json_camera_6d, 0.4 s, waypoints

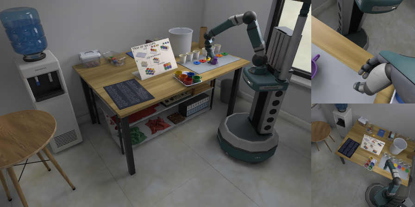R 492 -407 2028, -12 46 88, 44 82 -37, 21, tips 15 29 125, 21 65 126, 4 65 125. Base. Camera 1678, -4 -83 -56
{"arm": {"position": [0.492, -0.407, 2.028], "rotation": [0.893, -0.340, 0.295, 0.435, 0.821, -0.370], "gripper": 0.021, "thumb": [0.015, 0.029, 0.125], "index": [0.021, 0.065, 0.126], "middle": [0.004, 0.065, 0.125]}, "base": [0.000, 0.000, 0.000]}

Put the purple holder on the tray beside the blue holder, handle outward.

{"arm": {"position": [0.568, -0.452, 2.100], "rotation": [0.999, -0.020, -0.049, 0.003, 0.944, -0.330], "gripper": 0.022, "thumb": [0.015, 0.028, 0.125], "index": [0.021, 0.065, 0.126], "middle": [0.004, 0.066, 0.125]}, "base": [0.000, 0.000, 0.000]}
